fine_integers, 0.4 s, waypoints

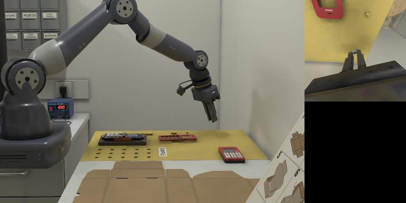R 660 289 65, 29 10 -95, -43 90 -3, 13. Base. Camera 436 -1267 393, 0 99 -17, 100 0 -1
65963,28854,6474,-6269,27564,531,1336,0,0,0

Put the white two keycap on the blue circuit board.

49923,24063,6252,-3155,28150,278,957,-13,-11,0
